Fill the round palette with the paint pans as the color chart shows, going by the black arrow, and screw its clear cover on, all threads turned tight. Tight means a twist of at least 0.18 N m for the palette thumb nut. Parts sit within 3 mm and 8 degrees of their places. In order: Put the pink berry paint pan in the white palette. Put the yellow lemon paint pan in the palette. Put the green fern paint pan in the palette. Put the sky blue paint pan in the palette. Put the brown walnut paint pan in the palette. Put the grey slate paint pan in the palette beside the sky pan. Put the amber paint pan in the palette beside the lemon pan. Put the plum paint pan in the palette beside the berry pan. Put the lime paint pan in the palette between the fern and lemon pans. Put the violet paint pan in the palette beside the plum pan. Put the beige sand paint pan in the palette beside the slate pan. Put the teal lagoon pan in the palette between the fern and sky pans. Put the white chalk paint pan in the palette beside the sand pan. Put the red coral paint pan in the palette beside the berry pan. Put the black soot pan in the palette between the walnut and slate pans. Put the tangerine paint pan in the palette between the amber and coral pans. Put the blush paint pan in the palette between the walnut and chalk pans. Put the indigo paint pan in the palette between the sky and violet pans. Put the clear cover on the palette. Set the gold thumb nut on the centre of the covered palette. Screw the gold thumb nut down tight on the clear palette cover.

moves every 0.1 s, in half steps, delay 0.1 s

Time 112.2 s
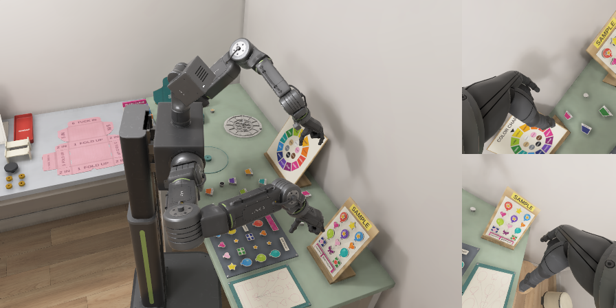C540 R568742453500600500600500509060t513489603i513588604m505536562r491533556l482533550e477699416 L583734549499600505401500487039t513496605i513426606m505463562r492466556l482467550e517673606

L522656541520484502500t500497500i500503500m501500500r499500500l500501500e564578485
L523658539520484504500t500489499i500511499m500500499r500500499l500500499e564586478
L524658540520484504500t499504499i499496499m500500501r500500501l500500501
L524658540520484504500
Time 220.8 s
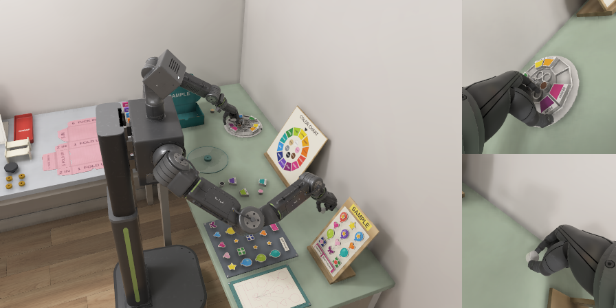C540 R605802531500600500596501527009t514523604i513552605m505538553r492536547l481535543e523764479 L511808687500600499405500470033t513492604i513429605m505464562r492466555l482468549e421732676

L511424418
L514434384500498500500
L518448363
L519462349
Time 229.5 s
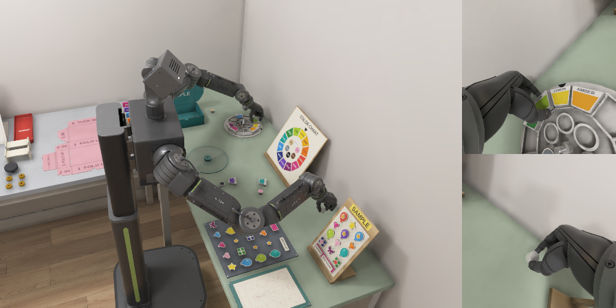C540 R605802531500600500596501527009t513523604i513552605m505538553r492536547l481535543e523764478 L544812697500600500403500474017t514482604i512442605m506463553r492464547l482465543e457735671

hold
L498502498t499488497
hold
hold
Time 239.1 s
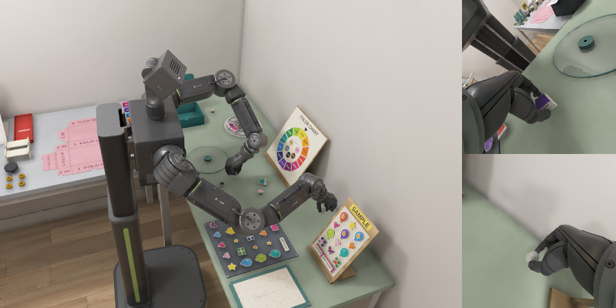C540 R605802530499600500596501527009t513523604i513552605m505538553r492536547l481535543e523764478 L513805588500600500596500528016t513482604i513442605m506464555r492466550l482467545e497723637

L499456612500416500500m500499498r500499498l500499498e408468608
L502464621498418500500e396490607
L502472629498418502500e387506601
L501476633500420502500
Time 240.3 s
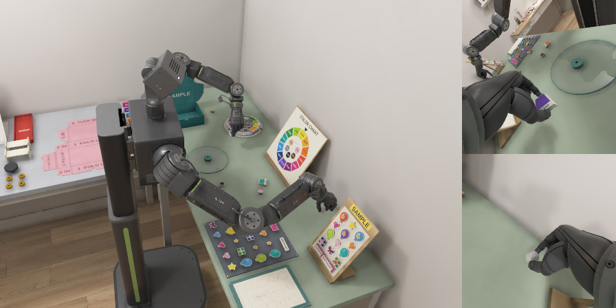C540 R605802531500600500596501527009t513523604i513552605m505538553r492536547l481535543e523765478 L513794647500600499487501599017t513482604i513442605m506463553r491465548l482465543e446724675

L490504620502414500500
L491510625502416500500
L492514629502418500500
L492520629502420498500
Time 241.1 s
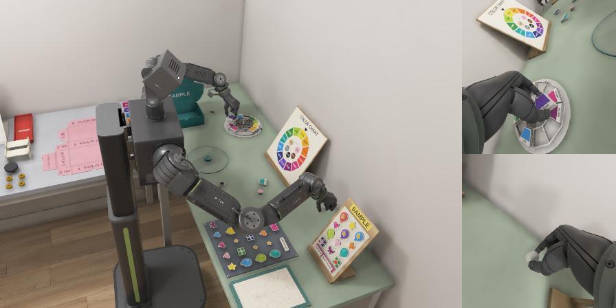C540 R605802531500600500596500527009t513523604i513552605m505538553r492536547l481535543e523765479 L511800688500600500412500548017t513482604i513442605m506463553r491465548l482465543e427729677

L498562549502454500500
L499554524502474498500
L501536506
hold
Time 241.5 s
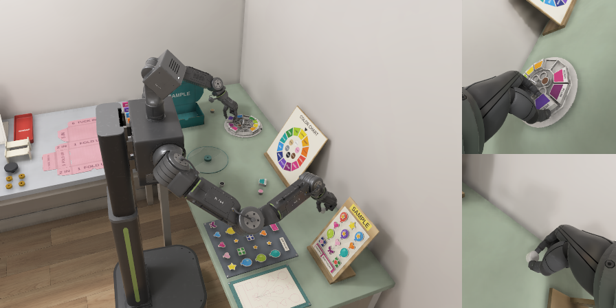C540 R605802531500600500596501527009t513523604i513552605m505538553r492536547l481535543e523765479 L510809696500600499403500524017t513482604i513442605m506463553r491465548l482465543e428731677

hold
hold
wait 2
Rt502512497
L499496494
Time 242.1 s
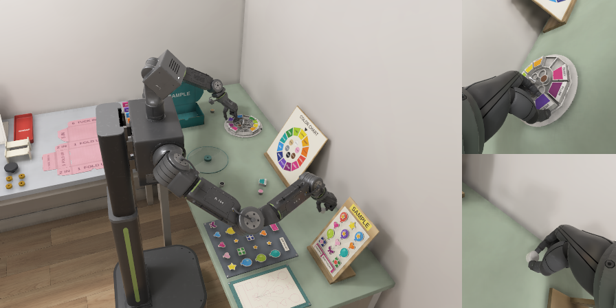C540 R605802531500600500596501527009t513523604i513552605m505538553r492536547l481535543e523765479 L510810697501600500403501523017t513482604i513442605m506463553r491465548l482465543e429731677

hold
L499496494
hold
hold
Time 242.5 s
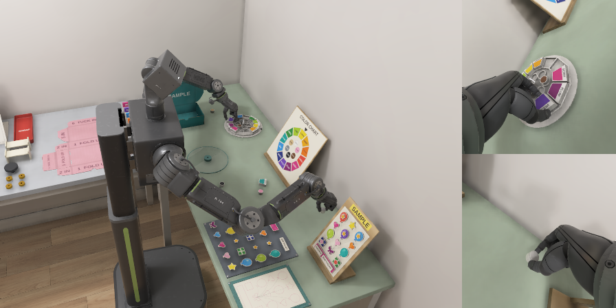C540 R605802531500600500596501527009t514523604i513552605m505538553r492536547l481535543e523765479 L510810696501600500403501523017t513482604i513442605m506463553r491465548l482465543e429731677

hold
L500502500
L502504502
L502508502
L500510500
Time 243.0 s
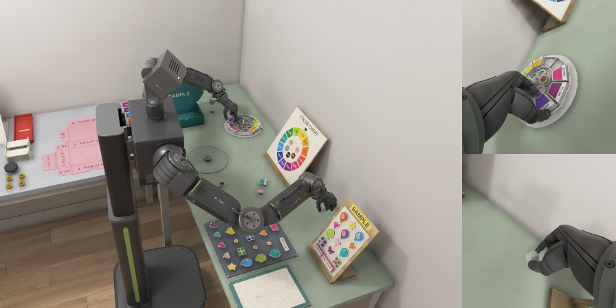C540 R605802531500600500596501527009t514523604i513552605m505538553r492536547l481535543e523765479 L511811696501600500403501523017t513482604i513442605m506463553r491465548l482465543e429731677

L500512498
L498510498
hold
hold
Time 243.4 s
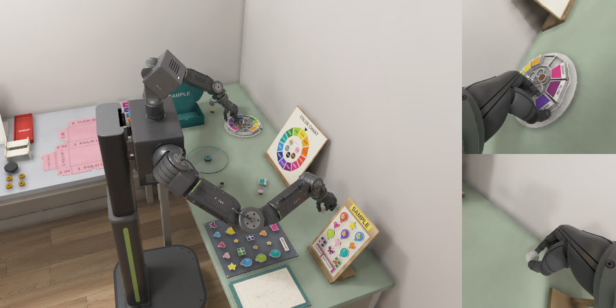C540 R605802531500600500596500527009t514523604i513552605m505538553r492536547l481535543e523765479 L511813696501600500403501523017t513482604i513443605m506463553r491465548l482465543e430732677

L498500498
hold
Rt500511497
hold
Lt500494499i501506499
Lt501500500i500501500
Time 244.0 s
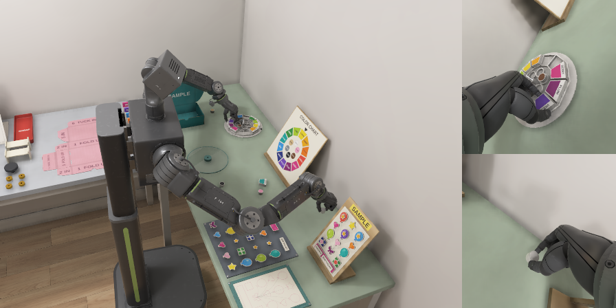C540 R605802531500600500596501527009t513523604i513552605m505538553r492536547l481535543e523765479 L511813696501600500403501523017t513482604i513443605m506463553r491465548l482465543e430732677

Lt500501500i500499500
Lt500502500i500498500
Lt500502500i500498500
Lt500503500i500497500
Lt500503500i500497500
Lt500502500
Lt500499500i500497500
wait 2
L500496498
L500494498
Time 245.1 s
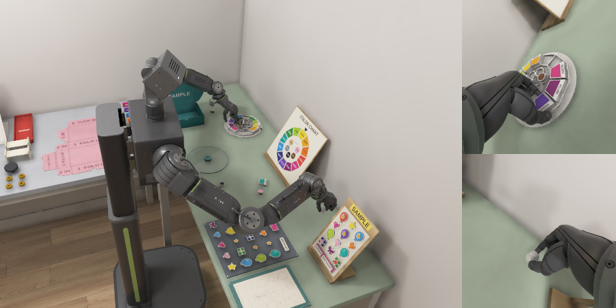C540 R605802531500600500596501527009t513523604i513552605m505538553r492536547l481535543e523765479 L511813696501600500403501523022t513485604i513439605m506463553r491465548l482465543e430732677

L500490498i500497500
L498482498
L498476498
L496464499502496500500m500501503r500500501l500501502
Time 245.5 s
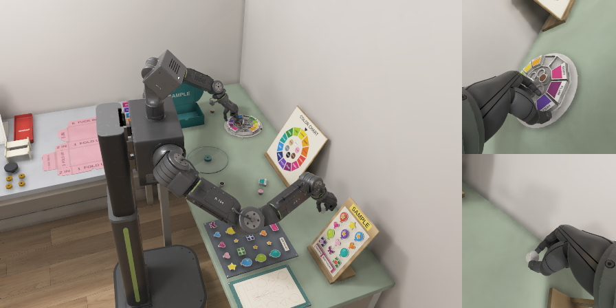C540 R605802531500600500596501527009t513523604i513552605m505538553r492536547l481535543e523765479 L511812696501600500403501523024t513485604i513436605m506463553r491465548l482465543e430732677

L493450503502494500500m500500505r500501503l500501503
L483438513508484500500m500500505
L465430530515468499500m500500505r501502503l501502503
L445434548521452498500m500500505r500501505l501501503
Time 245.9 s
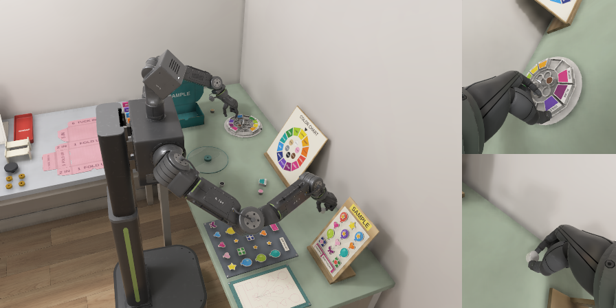C540 R605802531500600500596501527009t513523604i513552605m505538553r492536547l481535543e523765479 L510804698500600502402500518023t513485604i513436605m506463558r491466550l481466546e426730677

L427444565525440499500
L417464577526432501500
L413486584528430504500l500500501
L420512583527432506500l500500501
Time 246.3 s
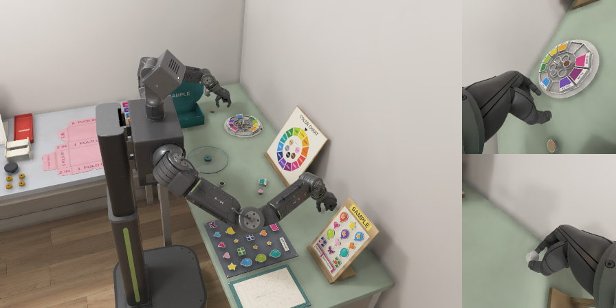C540 R605802531500600500596501527009t513523604i513552605m505538553r492536547l481535543e523765479 L498796709497599515401499485023t513485604i513436605m506463562r491467555l482467549e411731675

L427536577527436508500l500500501
L445554560521448508500
L464562537515466505500
L480556518
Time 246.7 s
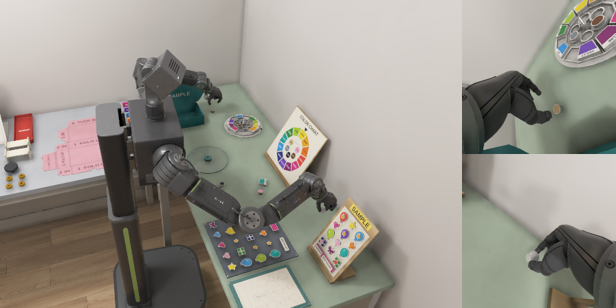C540 R605802531500600500596501527009t513523604i513552605m505538553r492536547l481535543e523765479 L487802721486596525412499453023t513485604i513436605m506463562r491466555l482467550e407732673

L491536506
L496516499502498502500
hold
hold
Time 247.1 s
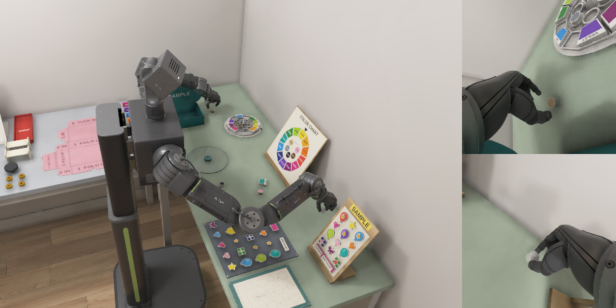C540 R605802531500600500596501527009t513523604i513552605m505538553r492536547l481535543e523765479 L485808723484595526414500449023t513485604i513436605m506463562r491466555l482467550e410732674

hold
L500510500500500498500t500498500i500502500
L500522500t500495500i500504500
L500530500
L500530498t499496500i499504500
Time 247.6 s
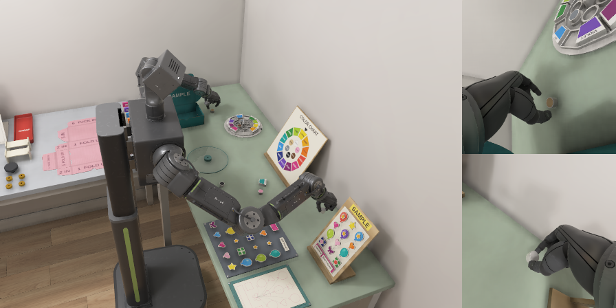C540 R605802531500600500596501527009t513523604i513552605m505538553r492536547l481535543e523765479 L485810723484595527414500449021t513484604i513437605m506463562r491466555l482467550e411732674

L498522498t499496500i499504500
L498514498i500504500
Lt500496500i500505500
Lt500496500i500505500
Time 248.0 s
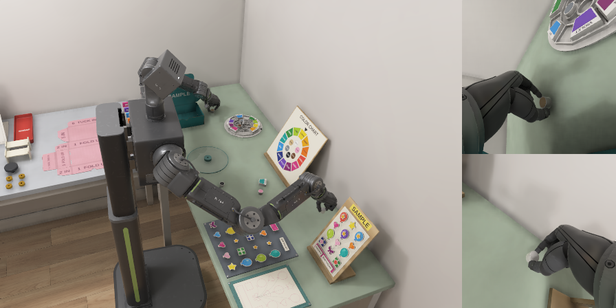C540 R605802531500600500596501527009t513523604i513552605m505538553r492536547l481535543e523765479 L485814723484595527414500449014t512479604i512442605m506463562r491466555l482467550e413732675

Lt500496500i500504500
Lt500501500i500501500
Lt501496499i501505499
Lt501491497i502509497m500500497r500500498l501499498
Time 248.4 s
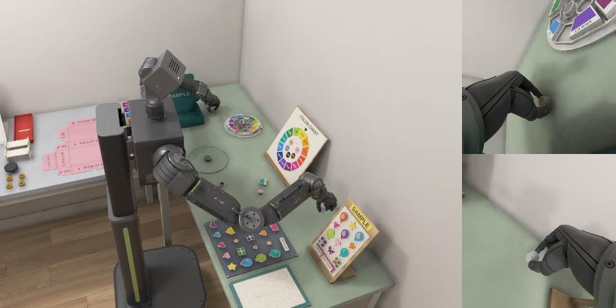C540 R605802531500600500596501527009t513523604i513552605m505538553r492536547l481535543e523765479 L485814723484595527414500449010t512477605i512445606m506463562r491466555l482467550e413732675

Lt501488497i502511497
Lr500500497
L499488496t501488497i501511497m500500497l500500498
L501470496t501489497r500500498
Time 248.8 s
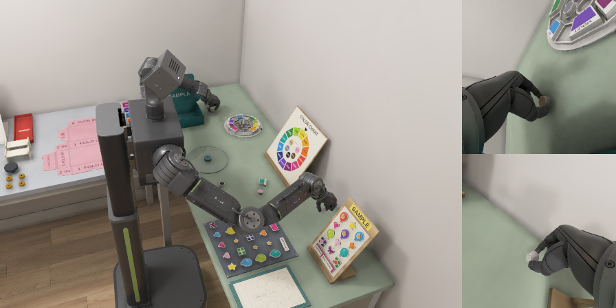C540 R605802531500600500596501527009t513523604i513552605m505538553r492536547l481535543e523765479 L485814723484595527414500449009t513476604i513446605m506463559r491466553l482467548e413732675

L510446490500510500500m500500497r500500498l500500498
L529424479500524500500m500500497r500500498
L550418465500544500500
L573422454500560500500m500500498r500499498l500499498
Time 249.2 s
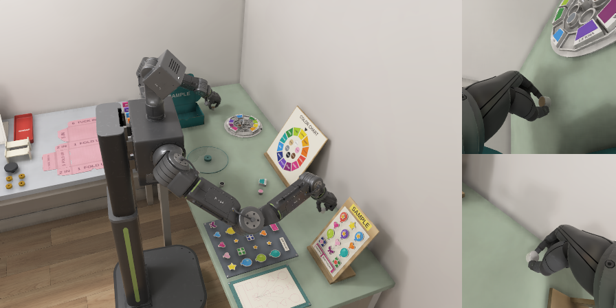C540 R605802531500600500596501527009t513523604i513552605m505538553r492536547l481535543e523765479 L487808722486595527412500453008t513475604i513446605m506463556r491467551l482467546e410731674

L593436446500572500500
L604454442500580498500m500499498r500499498
L609470439500582498500
L609484437500584498500
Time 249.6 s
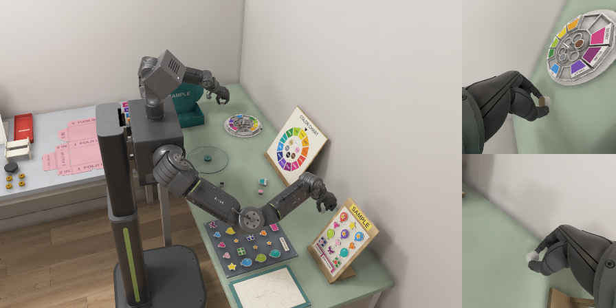C540 R605802531500600500596501527009t513523604i513552605m505538553r492536547l481535543e523765479 L501797714496595530401499488009t513475604i513446605m506463554r492466549l482466544e413730675

L609496439500584498500
L604510440500584500500r500499499l500499499
L599528445500582498500
L588550449500576498500
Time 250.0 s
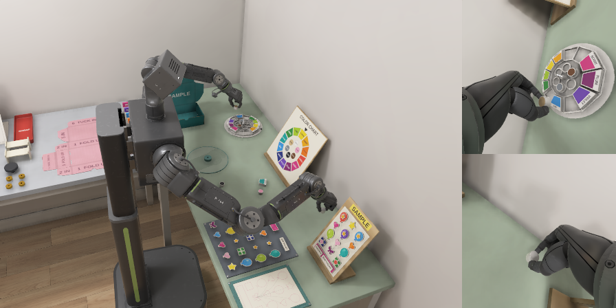C540 R605802531500600500596500527009t513523604i513552605m505538553r492536547l481535543e523765479 L519796705509595529406499534009t513475604i513446605m506462553r492465548l482465544e428730677

L568566459499562496500
L543572472499542496500e584544480
L520558484
L506534491502510498500
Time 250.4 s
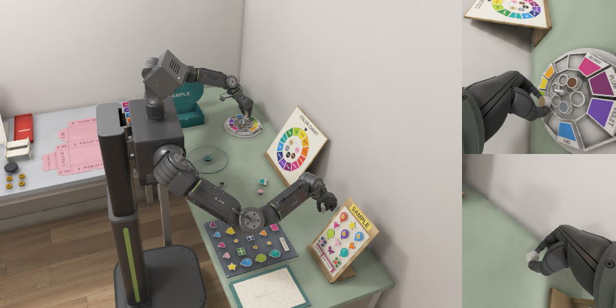C540 R605802531500600500596501527009t513523604i513552605m505538553r492536547l481535543e523765479 L532806698520595523424500565009t513475604i513446605m506462553r492465547l481465543e445736675

L499514496
hold
hold
hold
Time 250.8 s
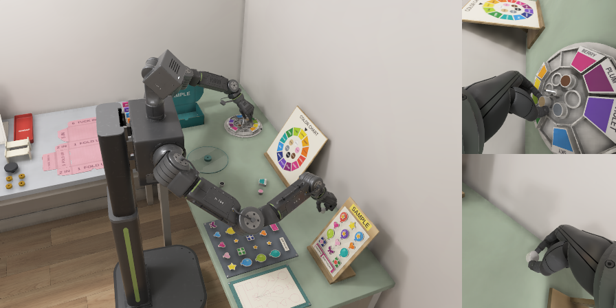C540 R605802531500600500596501527009t513523604i513552605m505538553r492536547l481535543e523765478 L533810698521595523427500569009t513475604i513446605m506462553r492465547l481465543e448738674

hold
hold
L498496500
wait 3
L498502498
L498504498
L498508498
L496510497
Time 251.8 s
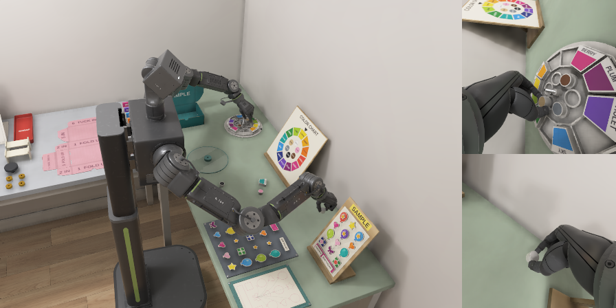C540 R605802531500600500596501527009t513523604i513552605m505538553r492536547l481535543e523765479 L533811698521595523427500569009t513475604i513446605m506462553r492465547l481465543e448738674

L496512497
L496510497
L498508498
hold
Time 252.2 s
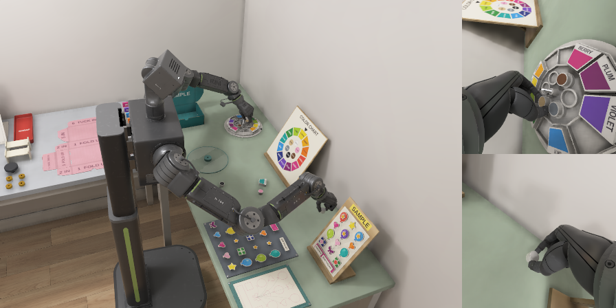C540 R605802531500600500596500527009t513523604i513552605m505538553r492536547l481535543e523765479 L533813698521595523427500569009t513475604i513446605m506462553r492465547l481465543e449740674

hold
hold
Lt501494499i501506499
L498498498t501500500i500501500
Lt500501500i500499500
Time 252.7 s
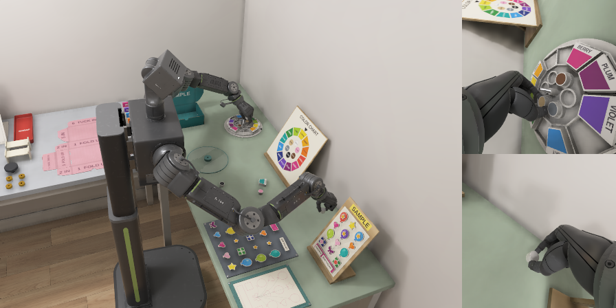C540 R605802531500600500596501527009t513523604i513552605m505538553r492536547l481535543e523765479 L533813698521595523427500569009t513476604i513446605m506462553r492465547l481465543e449740674

Lt500502500i500498500
Lt500502500i500498500
Lt500503500i500497500
hold
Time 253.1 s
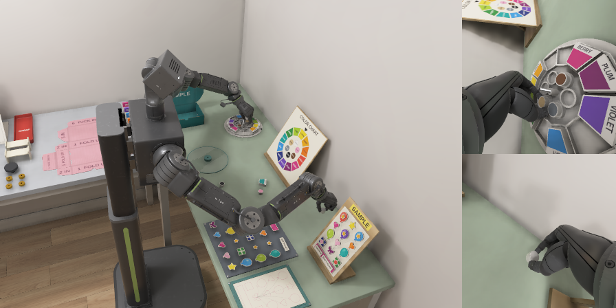C540 R605802531500600500596501527009t513523604i513552605m505538553r492536547l481535543e523765479 L533813698521595523427500569013t512478604i513444605m506462553r492465547l481465543e449740674

hold
Lt501502500
Lt501502500
hold
